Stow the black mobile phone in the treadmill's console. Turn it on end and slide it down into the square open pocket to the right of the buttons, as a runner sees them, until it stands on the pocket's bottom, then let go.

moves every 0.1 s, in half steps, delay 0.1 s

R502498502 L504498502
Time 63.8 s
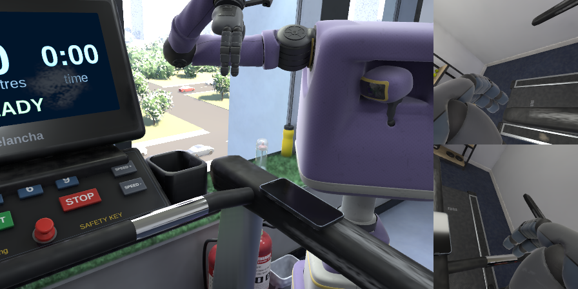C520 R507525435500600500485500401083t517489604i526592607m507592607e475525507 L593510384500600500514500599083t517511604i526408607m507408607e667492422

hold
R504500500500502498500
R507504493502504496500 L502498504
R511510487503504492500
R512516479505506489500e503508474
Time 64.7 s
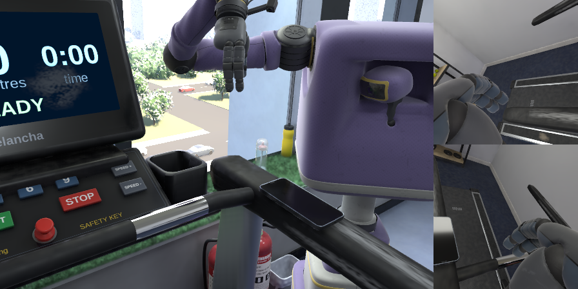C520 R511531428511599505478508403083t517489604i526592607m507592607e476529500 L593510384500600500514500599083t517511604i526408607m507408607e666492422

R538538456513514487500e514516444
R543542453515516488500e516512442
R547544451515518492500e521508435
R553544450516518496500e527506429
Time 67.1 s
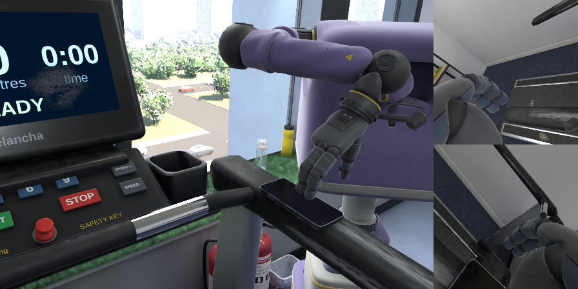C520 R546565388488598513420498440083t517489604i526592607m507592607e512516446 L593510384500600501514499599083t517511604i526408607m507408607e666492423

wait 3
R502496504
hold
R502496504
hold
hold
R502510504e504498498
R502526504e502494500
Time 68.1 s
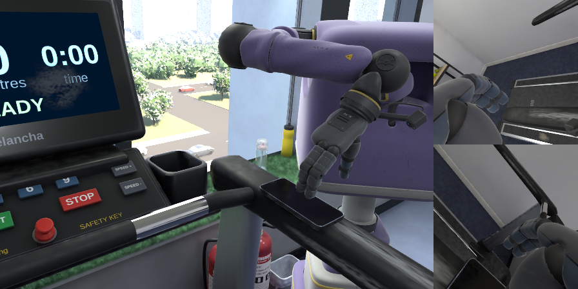C520 R546565388488598513420498440083t517489604i526592607m507592607e512516446 L593510384500600500514499599083t517511604i526408607m507408607e666492423

R502540504500500498500e506508495
R503548506e504520496
R503546506
R502534504
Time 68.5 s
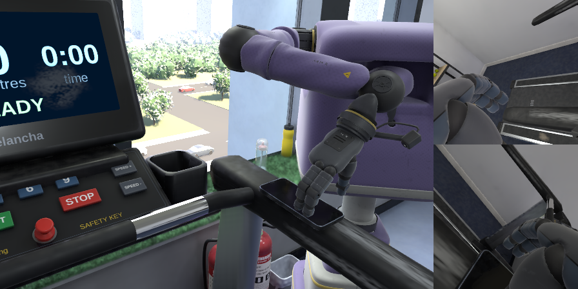C520 R546575389489599513420499440083t517489604i526592607m507592607e512517445 L593511384500600501514499599083t517511604i526408607m507408607e666492423

R500526504
R499522506
R500512504
hold
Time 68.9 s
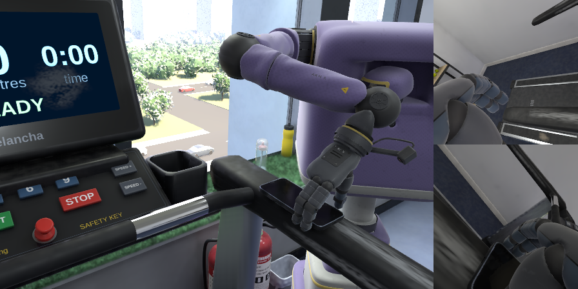C520 R546581390489599513420499440083t517489604i526592607m507592607e512521445 L593510384500600500514499599083t517511604i526408607m507408607e666492423

R502496502
hold
Rt500505501i500494500m500494500
Rt500511501i500488500m500488500
Ri500488500m500488500
Ri500490500m500490500
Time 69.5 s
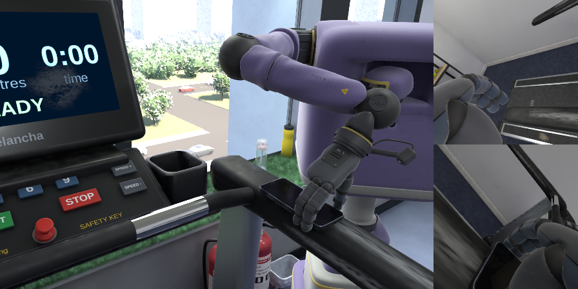C520 R546581389489599513420499440078t517494605i526587607m507587607e512521445 L593510384500600500514499599083t517511604i526408607m507408607e666492423

Rt500506501i500498500m500499500
Rt500518501i500490500m500495500
Rt501531500i500481499m500491500
Rt501535498i500477498m500488500
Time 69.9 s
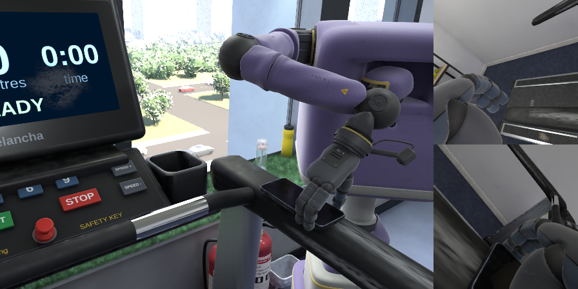C520 R546581389489599513420499440070t517497605i526583606m507583606e512522445 L593510384500600501514499599083t517511604i526408607m507408607e666492423

Rt501535497i500475497m500486500
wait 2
R500488502493500495500
R500476504485500490500
R499464506478500484500
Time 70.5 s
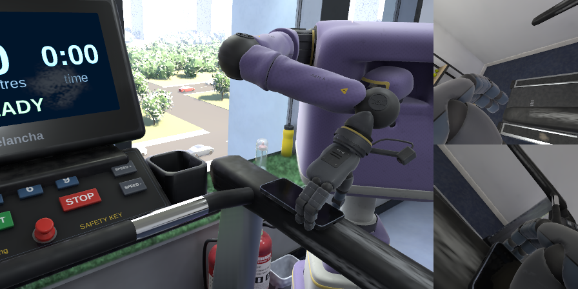C520 R546580389491599511420499440068t517500606i526583606m507583606e511521446 L593510384500600501514499599083t517511604i526408607m507408607e666492423

R497458508472500481500
R495454513470500479500
R494456515470500479500e456490541
R492458515469500477500
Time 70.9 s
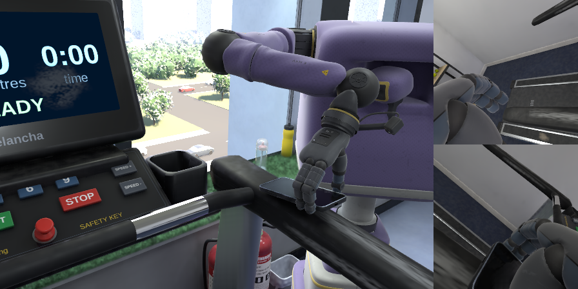C520 R546572390505600492420499440068t517500606i526583606m507583606e502520453 L593510384500600500514499599083t517511604i526408607m507408607e666492423

R492460517469500477500
R490460521472500479500
R488462521472500479500
R486464524470500479500
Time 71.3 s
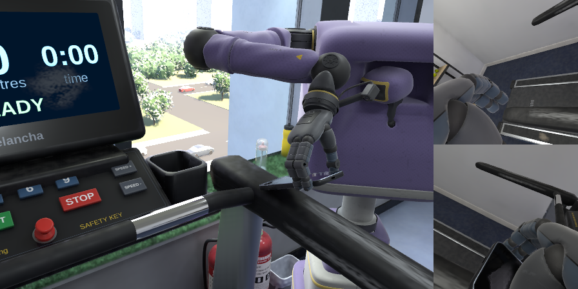C520 R544564393522593470420499440068t517500606i526583606m507583606e492519464 L593510384500600501514499599083t517511604i526408607m507408607e666492423

R487466526470500479500
R485468526469500477500
R483470528469500477500
R479468528472500479500
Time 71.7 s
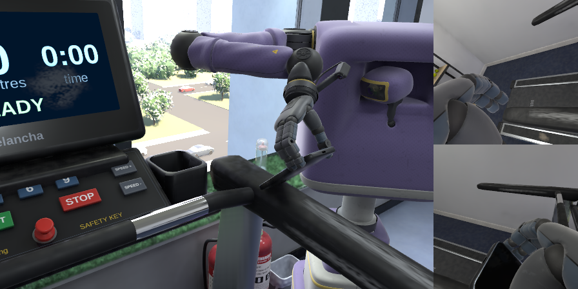C520 R540557397536579450420499440068t517500606i526583606m507583606e483522478 L593510384500600501514499599083t517511604i526408607m507408607e666492423

R473464529472498479500
R457458529472494479500
R439450531472492479500
R423452536474492481500
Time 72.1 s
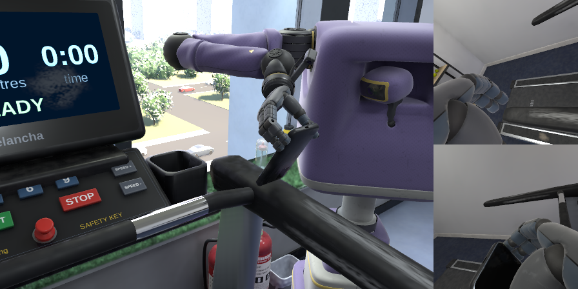C520 R532548403551556435421500438068t517500606i526583606m507583606e475524504 L593510384500600501514499599083t517511604i526408607m507408607e666492423

R414458539476494480500
R408470544478498482500
R409480550480502484500
R412488558480504484500e524504596
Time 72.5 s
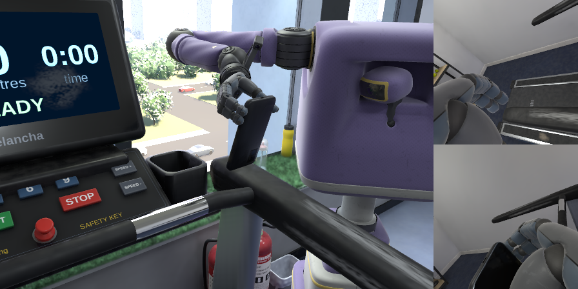C520 R514540410559538429423500436068t517500606i526583606m507583606e476523524 L593510384500600500514499599083t517511604i526408607m507408607e666492423

R416494563480506484500e530522589 Le496502498
R421502569480506484500e537540585 Le496502498
R429508572480506486500
R446510564487506491500
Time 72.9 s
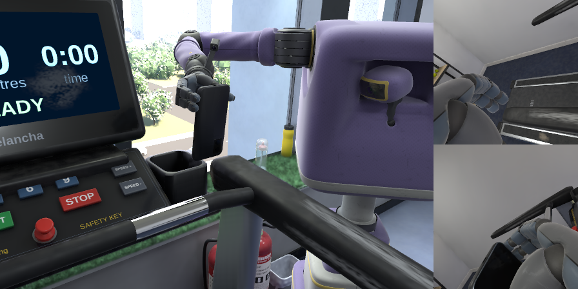C520 R495539423560520422421500439068t516500606i526583606m507583606e482527545 L593510384500600501514499599083t517511604i526408607m507408607e666492422

R465508550493502495500
R485504528498500498500
hold
hold
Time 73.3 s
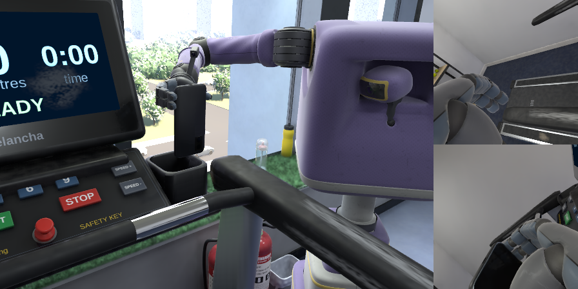C520 R486541434559512420419500441068t516500606i526583606m507583606e489531555 L593510384500600500514499599083t517511604i526408607m507408607e666493422

hold
hold
hold
R504494502
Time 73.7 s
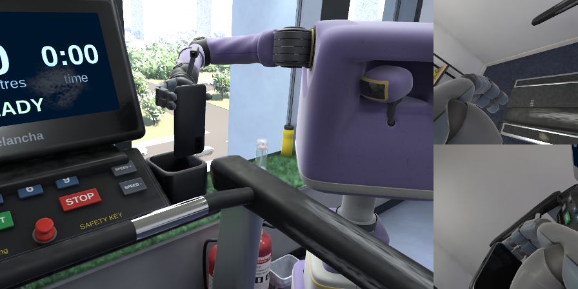C520 R486541434559512420419500441068t516500606i526583606m507583606e489531555 L593510384500600501514499599083t517511604i526408607m507408607e666493422

hold
hold
hold
R494498515
R485502526498500500500
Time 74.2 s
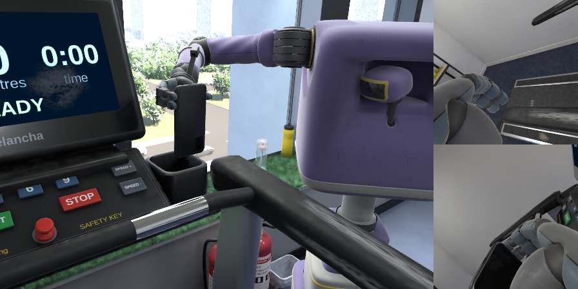C520 R486541433559512420419500441068t516500606i526583606m507583606e488531555 L593510384500600500514499599083t517511604i526408607m507408607e666493422

R481512528498500498500
R484522524
R490532515
R499538506
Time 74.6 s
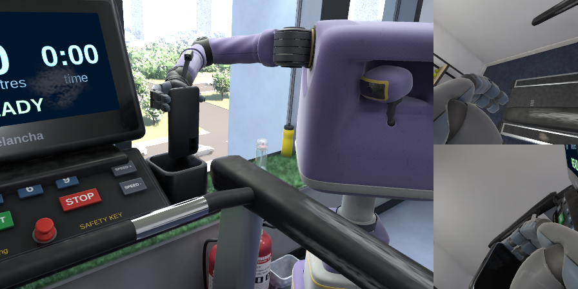C520 R482545438559511420419501441068t516500606i526583606m507583606e491532558 L593510384500600500514500599083t517511604i526408607m507408607e666493422

R504544500
R506548497t503533497
R508550495
R510550495
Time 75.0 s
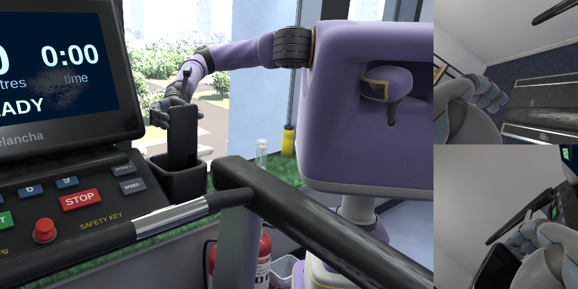C520 R481556438559511420419501441068t516499606i526583606m507583606e492542557 L593510384500600501514499599083t517511604i526408607m507408607e666493422

R508546495
R506536497
R504520500
R504504502
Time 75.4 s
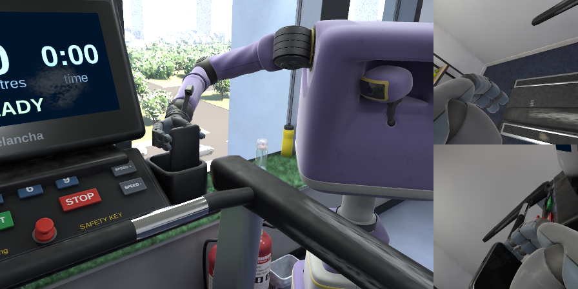C520 R482566437559510420419501441068t517499606i526583606m507583606e493548556 L593510384500600500514499599083t517511604i526408607m507408607e666493422

hold
hold
R502496504
R502500504
